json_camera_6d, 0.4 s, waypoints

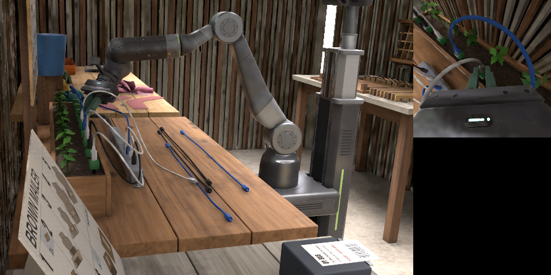R -379 -76 1532, -39 77 -51, -89 -16 43, 13. Base. Camera 1275, 5 -97 -25
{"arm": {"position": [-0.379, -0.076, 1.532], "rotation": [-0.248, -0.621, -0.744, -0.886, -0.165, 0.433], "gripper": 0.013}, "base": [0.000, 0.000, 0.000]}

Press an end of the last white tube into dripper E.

{"arm": {"position": [-0.380, -0.058, 1.537], "rotation": [-0.255, -0.613, -0.748, -0.887, -0.160, 0.434], "gripper": 0.000}, "base": [0.000, 0.000, 0.000]}
